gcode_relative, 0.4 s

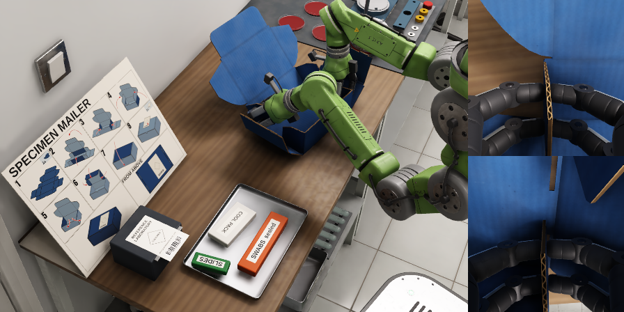R 515 -107 28, -18 -1 -98, 13 -99 -1, 0, tips 18 -7 129, 18 7 130, -18 7 131, -18 -7 131. L 626 111 48, 69 1 -72, 1 -100 0, 0, tips 18 7 130, 18 -7 130, -18 -7 131, -18 8 131. Base. Camera -123 1032 1129, 46 -51 -72, -74 -67 0

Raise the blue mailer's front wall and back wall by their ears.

T1 G91 G1 X-0.3 Y-0.3 Z-0.1
T1 M100 (thumb) 0.0 -1.2 1.3
T1 M100 (middle) 0.0 -0.7 -1.6
T1 M100 (ring) 0.0 0.6 -1.2
T2 G91 G1 X-18.6 Y-1.3 Z-9.1 A0.5 B0.2 C2.3 S0.0
T2 M100 (thumb) 0.0 2.5 2.0
T2 M100 (index) 0.0 -2.9 2.6
T2 M100 (middle) 0.0 -2.3 1.5
T2 M100 (ring) 0.0 1.2 1.5
